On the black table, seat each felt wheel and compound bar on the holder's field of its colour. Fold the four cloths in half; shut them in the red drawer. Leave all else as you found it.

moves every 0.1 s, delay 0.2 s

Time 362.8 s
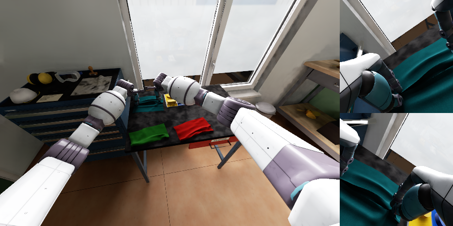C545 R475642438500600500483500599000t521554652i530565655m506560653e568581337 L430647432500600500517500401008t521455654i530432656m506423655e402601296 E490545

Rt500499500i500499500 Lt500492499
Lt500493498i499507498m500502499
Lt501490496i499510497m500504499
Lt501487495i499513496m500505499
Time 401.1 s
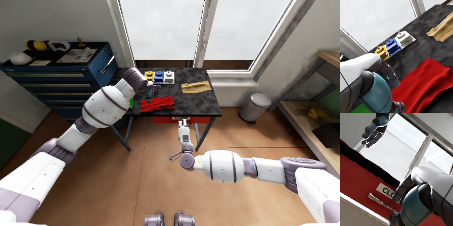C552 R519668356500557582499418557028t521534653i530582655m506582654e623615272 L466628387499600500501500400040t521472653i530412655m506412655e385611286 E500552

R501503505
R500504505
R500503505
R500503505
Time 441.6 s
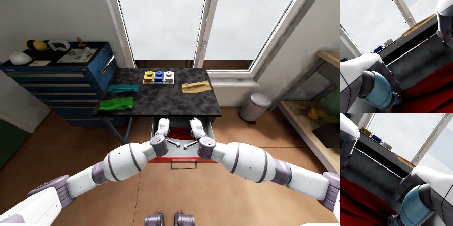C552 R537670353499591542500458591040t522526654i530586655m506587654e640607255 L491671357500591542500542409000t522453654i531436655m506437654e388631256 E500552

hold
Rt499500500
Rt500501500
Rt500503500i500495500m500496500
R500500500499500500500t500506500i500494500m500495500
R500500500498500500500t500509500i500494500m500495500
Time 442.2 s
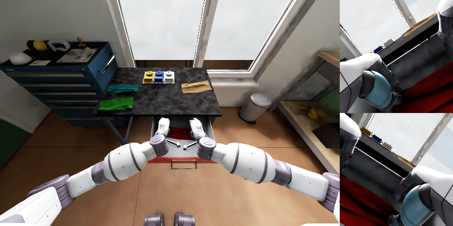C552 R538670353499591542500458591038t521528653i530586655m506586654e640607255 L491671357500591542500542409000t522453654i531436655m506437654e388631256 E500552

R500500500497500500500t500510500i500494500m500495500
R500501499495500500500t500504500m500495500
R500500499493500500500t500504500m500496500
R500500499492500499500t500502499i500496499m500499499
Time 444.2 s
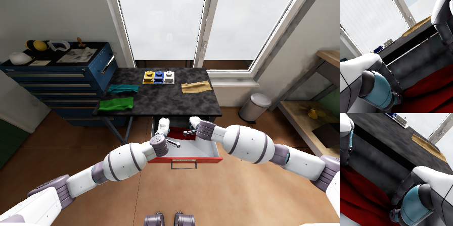C552 R538672351500600502500498600013t521541653i530573654m506576655e639601267 L491671357500591542500542409000t522453654i531436655m506437654e388631256 E500552

hold
R500501500
R500502500
R500502500
R500502500
R500502500
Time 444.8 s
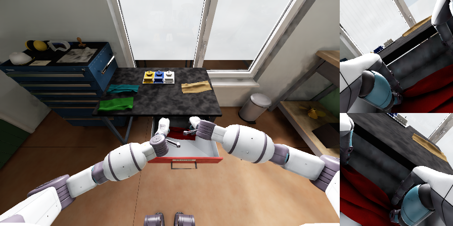C552 R538673351500600502500498600014t521540653i530573654m506576655e639602267 L491671357500591542500542409000t522453654i531436655m506437654e388631256 E500552

R500502500
hold
R500502500
R500501499t500499500i500502501m500501500
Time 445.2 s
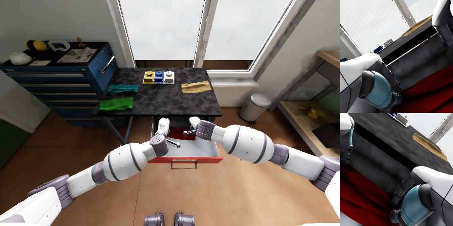C552 R538673351500600502500498600015t521539653i530573654m506576655e639602267 L491671357500591542500542409000t522453654i531436655m506437654e388631256 E500552

R500500498t500493500i500510501m500508500
R500500497t500486501i500518501m500515500
R500500497t500484500i500518500m500515500
R500499497t500487500m500511500
R500499497t500491500
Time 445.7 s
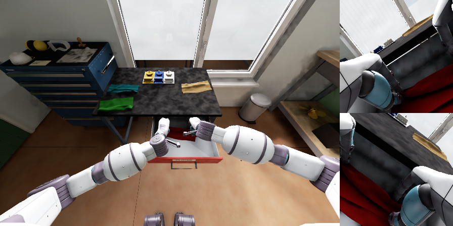C552 R538673350500600502500498600035t521531654i530586655m506586655e639602267 L491671357500591542500542409000t522453654i531436655m506437654e388631256 E500552

R500500497t500494500
R500500497t500499500
R500500497t500502500
R500500497
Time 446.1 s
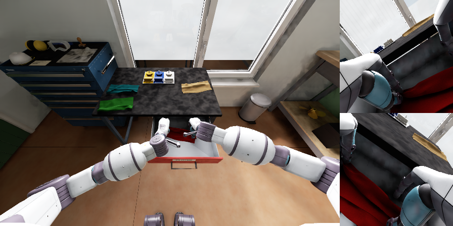C552 R538673349500600502500498600054t521519653i530594655m506594655e639602266 L491671357500591542500542409000t522453654i531436655m506437654e388631256 E500552

R500501497
R500502497
R500502497
R500503497
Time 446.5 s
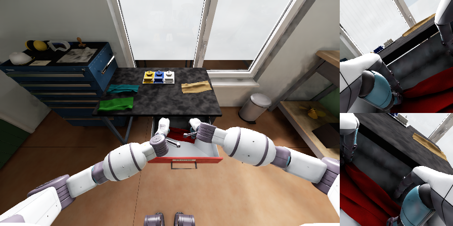C552 R538673348500600502500498600052t521522653i530594655m506594655e639602265 L491671357500591542500542409000t522453654i531436655m506437654e388631256 E500552

R500503497t500499500
R500502498
hold
hold
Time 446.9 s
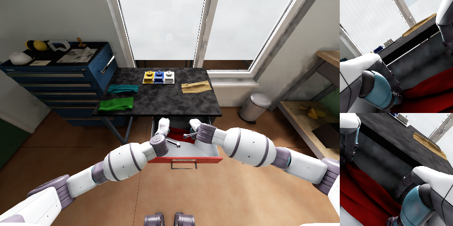C552 R538673347500600502500498600050t521523653i530594655m506594655e640602265 L491671358500591542500542409000t522453654i531436655m506437654e388631256 E500552

Rt501497500
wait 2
R500501500t500499500i500499500m500499500
R500501499
R500500499500501500500
R500498499500502500500t500501501i500498500m500498500
R500496500500503500500t500505501i500494500m500495500
R500494500500504500500t500508500i500491500m500492500
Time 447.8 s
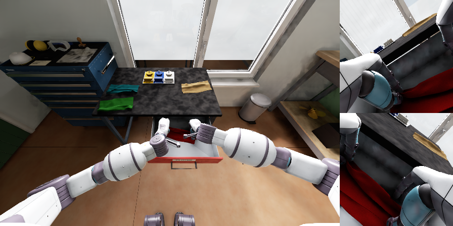C552 R538673346500600502500498600051t521522653i530593655m506593655e640602265 L491671357500591542500542409000t522453654i531436655m506437654e388631256 E500552

R499494500500504500500t500511500i500489500m500490500
R499494499500504500500t500512500i500489500m500489500
R499494500501503500500t500511500i500489500m500488500
R500494500501504500500t500511500i500494500m500494500
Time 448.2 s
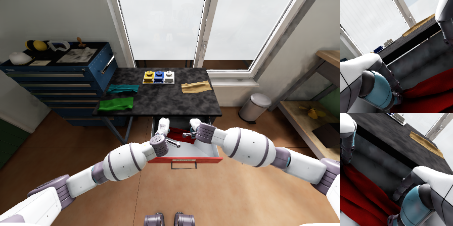C552 R538671346500600501505499600036t522529654i530584655m506585655e639603265 L491671357500591542500542409000t522453654i531436655m506437654e388631256 E500552

R500495499500504500500t500505500i500495500m500495500
R499495498500504500500t500500499i500498499m500499499
R499495497500504500500t500503499i500495499m500496499
R499496496t500502500i500499500m500499500
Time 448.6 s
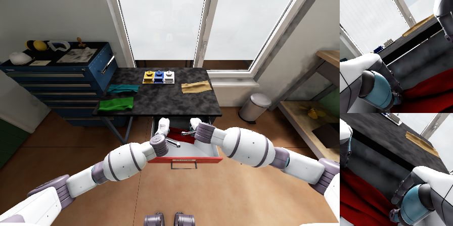C552 R537669346500600502511498599013t522541654i530575655m506575655e638604265 L491671357500591542500542409000t522453654i531436655m506437654e388631256 E500552

R499498495500502499500
R498500495500502499500
R498501494
R498502494500501500500
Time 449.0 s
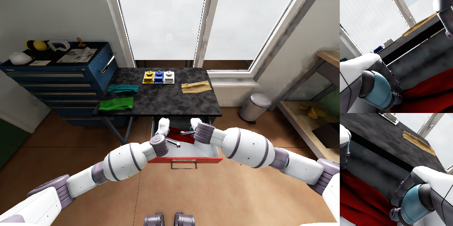C552 R537667344500600502515498599009t522543653i530572655m506573655e637605265 L491671357500591542500542409000t522453654i531436655m506437654e388631256 E500552

R499504495
R499506497499501500500
R500506499
R500506500
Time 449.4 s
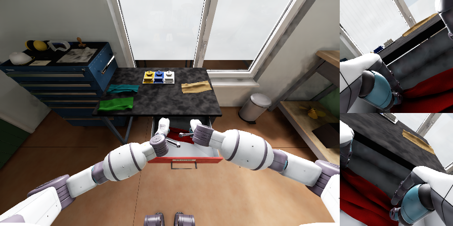C552 R536668342500600502517498599009t522543654i530572655m506573655e637606264 L491671357500591542500542409000t522453654i531436655m506437654e388631256 E500552

R500507500e500499501
R500507500
R500506500
R500505500
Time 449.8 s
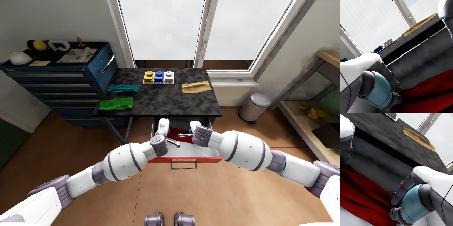C552 R536671342500600501517499598009t522543654i530572655m506573655e636607264 L491671357500591542500542409000t522453654i531436655m506437654e388631256 E500552

R500503500
Ri500501500
R500501500
hold
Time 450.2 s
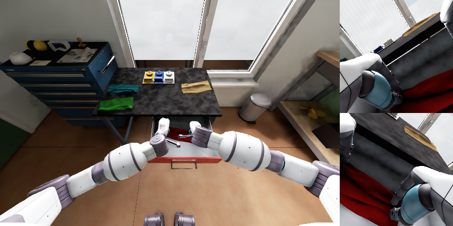C552 R536673342500600502517498598009t522543654i530572655m506573655e636607264 L491671358500591542500542409000t522453654i531436655m506437654e388631256 E500552

hold
R500498500i501501500
R500496500
R500496502
R500498504
R500500505i499500500
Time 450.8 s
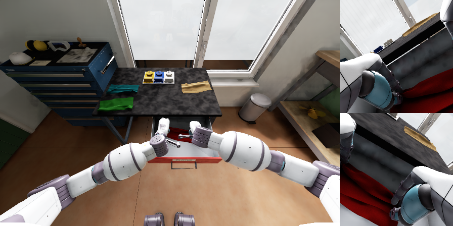C552 R536672342501600502517498598010t522543654i530573655m506573655e636607264 L491671357500591542500542409000t522453654i531436655m506437654e388631256 E500552

R500501505
R500504503
R500505501
hold
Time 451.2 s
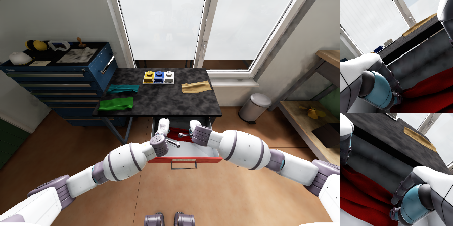C552 R536671343500600501517498598010t522543654i530573655m506573655e636607265 L491671357500591542500542409000t522453654i531436655m506437654e388631256 E500552

hold
R500501500i501500500
hold
hold
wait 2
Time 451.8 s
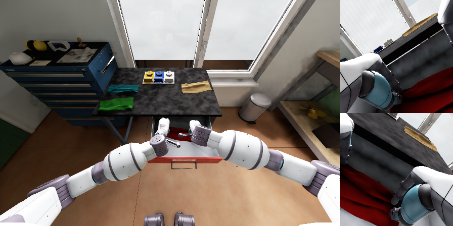C552 R536673344501600502517498598009t522543654i530573654m506573655e635608265 L491671358500591542500542409000t522453654i531436655m506437654e388631256 E500552

R500502500
hold
R500503500i499500501
hold
Ri499500500
hold
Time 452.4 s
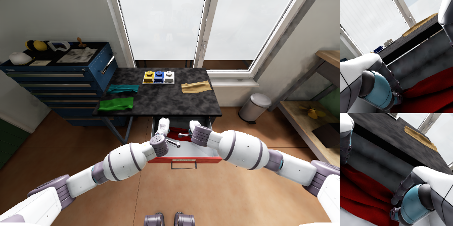C552 R536673344501600502517498598009t522543654i530572655m506573654e635608265 L491671358500591542500542409000t522453654i531436655m506437654e388631256 E500552

Rm499500500
R500503500
R500502499t500497499i501504500m499503500
R500502498t500494500i501509500m500508501
R500502497t500491500i501514500m500513501
R500502497t500489500i500517500m501517501
R500502497t500488500i500519499m501519500
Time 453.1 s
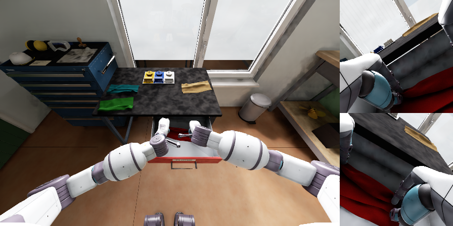C552 R536673343501600502517498599013t522541653i530575654m505574654e635608264 L491671358500591542500542409000t522453654i531436655m506437654e388631256 E500552

R500503498t500488500i500519499m501520500
R500502498i500514499m500515500
R500502497t500493500m500510500
R500502497t500496500i500503500m500504500
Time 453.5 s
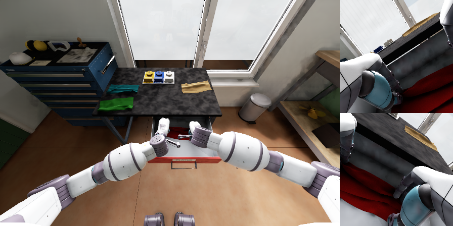C552 R536673342501600502517498598046t522529653i530595653m506594653e635608264 L491671358500591542500542409000t522453654i531436655m506437654e388631256 E500552

R499502497i500499501m500500501
R499502497i500493501m500497501
R499502496i500491501m499495501
R500503496i500492501m499493501
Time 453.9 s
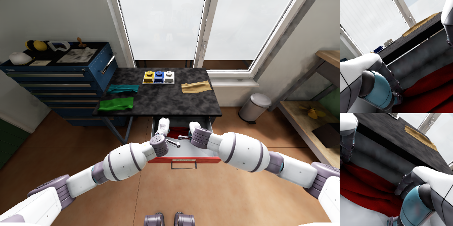C552 R536673341501600502517498598059t521523653i530603653m506603653e635608263 L491671358500591542500542409000t522453654i531436655m506437654e388631256 E500552

R500503496i500495501m500493501
R499503496t500501500i500496500m500493501
R499503496i500497500m500494501
hold
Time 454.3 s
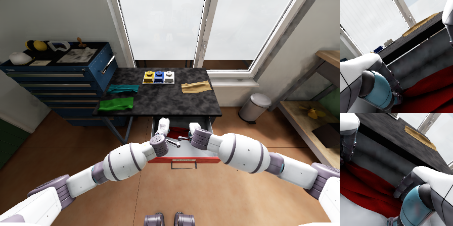C552 R536673340501600502517497598052t521523653i530594655m506597654e636609263 L491671358500591542500542409000t522453654i531436655m506437654e388631256 E500552

R500503498
hold
Ri500501500
hold
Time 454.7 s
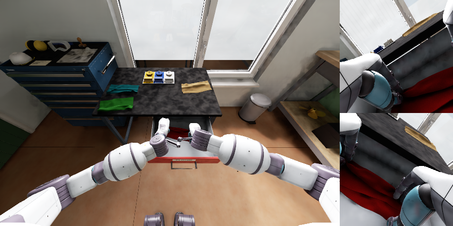C552 R535673339501600502517497598048t522523653i530591655m506592655e636609262 L491671358500591542500542409000t522453654i531436655m506437654e388631256 E500552

Ri500502500
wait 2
R500500500t500501500i500499500m500499500
hold
R500498500
R500495500
R501491501
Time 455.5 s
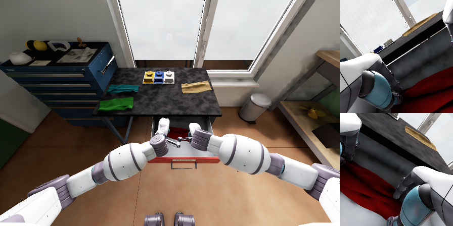C552 R535673339501600502517498598047t522524653i530591655m506591655e636609262 L491671357500591542500542409000t522453654i531436655m506437654e388631256 E500552

R501488501
R500487503
R500489505
R501493509500500501500
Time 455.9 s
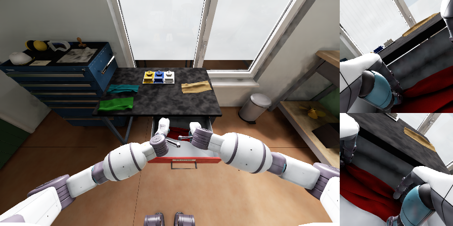C552 R536670339500600502517498598046t522524653i530591655m506591655e636608263 L491671358500591542500542409000t522453654i531436655m506437654e388631256 E500552

R501497511
R501499513
R501500513e498497507
R502500513501500500500e499497507
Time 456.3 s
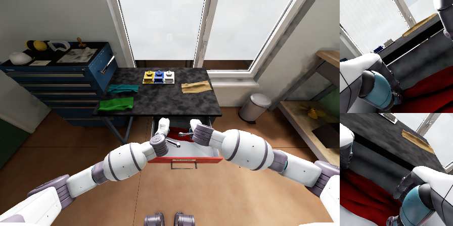C552 R536667342500600502517499598046t522524653i530591655m506591655e636607264 L491671358500591542500542409000t522453654i531436655m506437654e388631256 E500552

R502501512
R501504510
R501506508501500500500
R501511504
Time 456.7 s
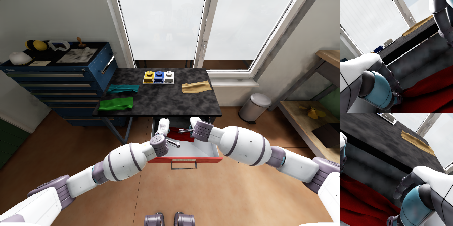C552 R536667347500600502517498598046t522524653i530591655m506591655e636606266 L491671357500591542500542409000t522453654i531436655m506437654e388631256 E500552

R501513501
R500511500
R500508500
R500506500
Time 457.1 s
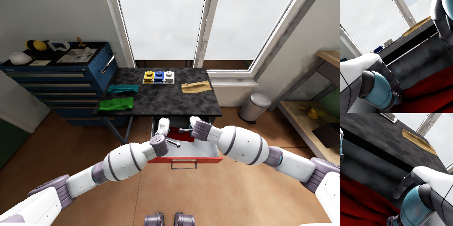C552 R537670350500600503517497598046t522524653i530591655m506591655e634607266 L491671357500591542500542409000t522453654i531436655m506437654e388631256 E500552

R500504499
hold
hold
hold
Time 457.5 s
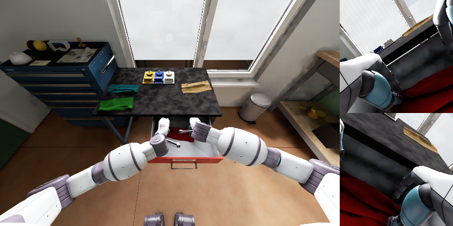C552 R537673350500600503517497598046t522524653i530591655m506591655e634608266 L491671357500591542500542409000t522453654i531436655m506437654e388631256 E500552

Rt500503500i500497500m500496500
Rt500504500i500495500m500495500
Rt500504500m500495500
Rt500504500i500495500m500495500
Rt500504500i500495500m500495500
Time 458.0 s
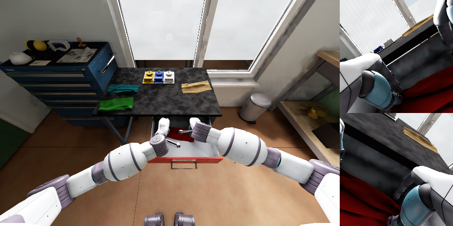C552 R537673349500600503517497598042t522526653i530589655m506588655e634608266 L491671357500591542500542409000t522453654i531436655m506437654e388631256 E500552

Rt500504500i500495500m500495500
Rt500504500i500495500m500495500
Rt500504500i500495500m500495500
Rt500504500i500495500m500495500
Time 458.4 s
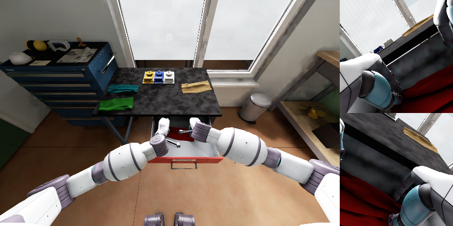C552 R537673349500600503517497598031t522531653i530582655m506582655e634608266 L491671357500591542500542409000t522453654i531436655m506437654e388631256 E500552

Rt500505500i500495500m500494500
Rt500505500i500495500m500494500
Rt500505500i500495500m500494500
Rt500505500i500495500m500494500
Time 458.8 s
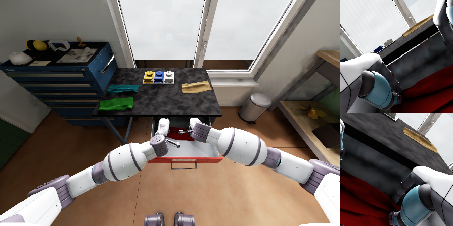C552 R537673349500600503517497598021t522535653i530577655m506576655e634608266 L491671357500591542500542409000t522453654i531436655m506437654e388631256 E500552

Rt500506500i500494500m500494500
Rt499506500i500494500m500494500
Rt499506499i500493499m500493499
Rt499507499i500493499m500493499
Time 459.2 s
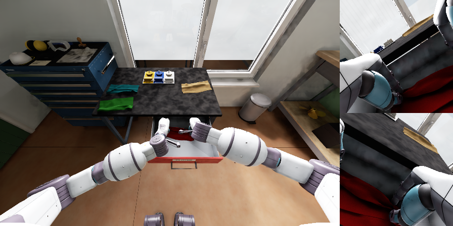C552 R537673350500600503517497598011t522539654i530571655m506569655e634608266 L491671357500591542500542409000t522453654i531436655m506437654e388631256 E500552

Rt500508499i500493499m500494499
hold
Rt500505499i500496499
Rt501511497i500493498m501494498
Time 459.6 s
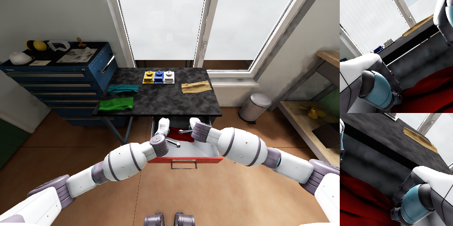C552 R537673349500600503517497598001t521543654i530566655m505564656e634608266 L491671357500591542500542409000t522453654i531436655m506437654e388631256 E500552

Rt501515495i499490496m501493496
Rt501516495
Ri499490496
hold
hold
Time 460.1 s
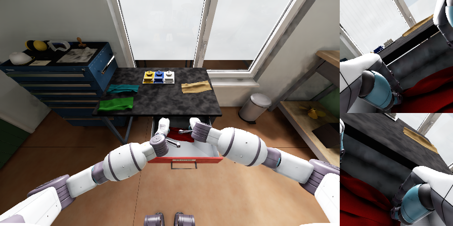C552 R537673349500600503517497598000t522544654i530565655m505563655e634608266 L491671357500591542500542409000t522453654i531436655m506437654e388631256 E500552

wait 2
L500499500
R500499500 L500498499499500500500
R500498500500499500500 L500496498498500500500
R500496499 L500493497497500500500
R500495499499498500500 L500490496496500500500
R500493498 L500488496495500500500
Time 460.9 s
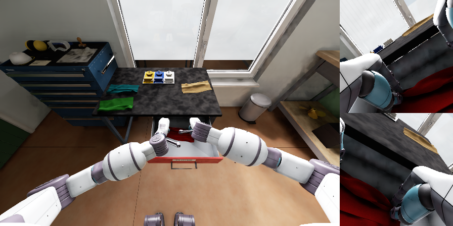C552 R537672349500600503516497599000t522544654i530565655m505563655e634608266 L491670357500591541500541409000t522453654i531436655m506437654e388631256 E500552

R500492498499498500500 L500488495494500500500
R500492498e504493503 L500488495493500500500
R500492499499498500500 L500488494493500500500
R500492498499498500500 L500487495494500500500
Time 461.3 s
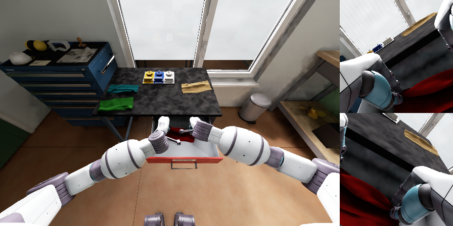C552 R537669348500600502514498599000t522545654i530565655m505563655e635607266 L491665354500594534500534406000t522453654i531436655m506437654e387630258 E500552

R500493497499498500500 L500488495494500500500e500496509
R500493497499498500500 L500488495494500500500e500495510
R500493497499498500500 L500488494493500500500
R500493496499498500500 L500489494493500501500
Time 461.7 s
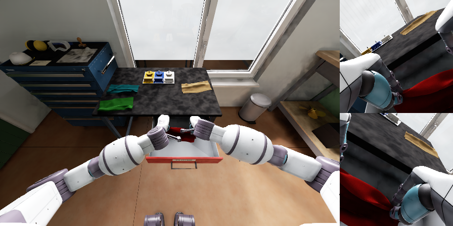C552 R537667347500600501511499599000t522545654i530565655m505563655e637604267 L491661352500597525500525403000t522453654i531436655m506437654e387629261 E500552

R501494495 L501489492494500501500
R501494495499499500500 L501490491494500500500
R501495494500498500500 L500491490494500500500
R500495494 L500491490495500500500
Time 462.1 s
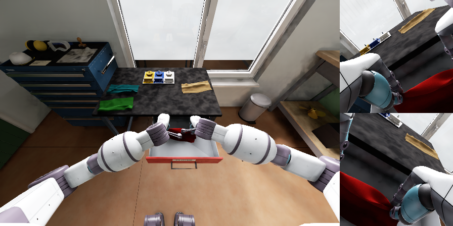C552 R537664346500600499509501600000t522545654i530565655m505563655e638603267 L491656348500599517500517401000t522453654i531436655m506437654e388628264 E500552

R500496493500498500500 L500491490495500500500
R500496493 L500492490494500500500
R500497492 L500493489494500500500
R500498492500499500500 L500493489495500501500
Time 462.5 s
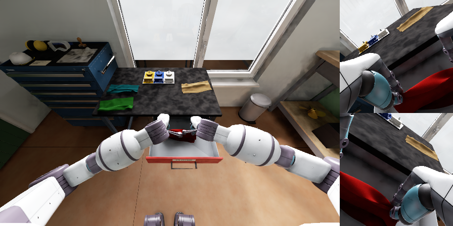C552 R537662343500600500507500600000t522545654i530565655m505563655e640602266 L491653344500600510500510400000t522453654i531436655m506437654e388627265 E500552

R500498492499498500500 L500494488495500501500e501498505
R501498493498498500500 L500494488494500500500
R500499493498498500500 L500496487495500500500
R500499493 L500498487495500500500
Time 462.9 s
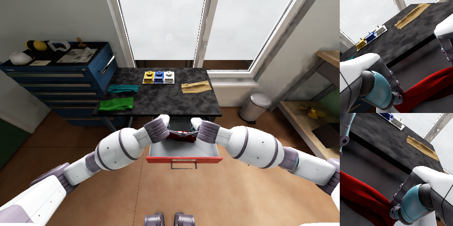C552 R537661340500600499505501600000t522545654i530565655m506562655e641601264 L491650339500600502500502400000t522453654i531436655m506437654e389627266 E500552

R500500492498499501500 L500500486495500500500
R500499493498499501500 L500499486496500500500
R500500493498498500500 L500500486496500501500
R500500493 L500500486496500501500
